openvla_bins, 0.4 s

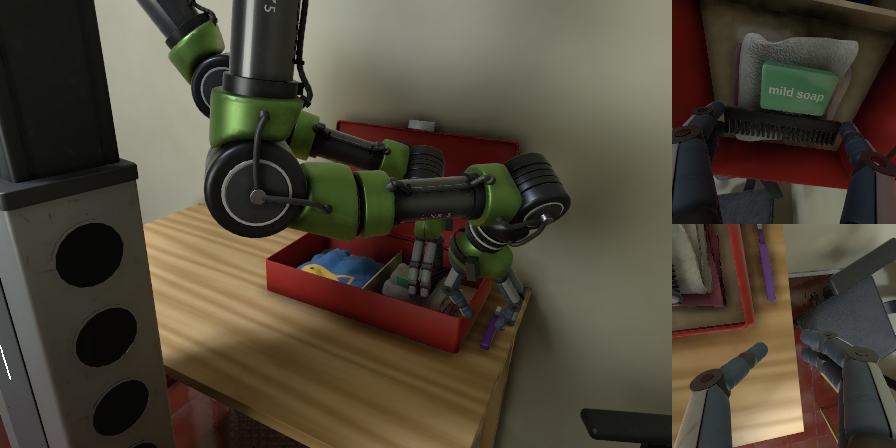R 235 140 739, 22 84 50, 85 9 -53, 36, tips 0 -27 146, 12 26 147, -12 26 147. L 186 102 935, 4 94 35, 45 -33 83, 126, tips 0 71 145, 12 -71 147, -12 -73 146. Base. Camera 527, 2 -92 -39

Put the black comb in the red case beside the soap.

128 128 128 128 128 128 72 128 128 128 128 128 128 128 128 128 128 136 131 128 128 128 226 128 128 128 128 128 128 128 128 128 128 128 128
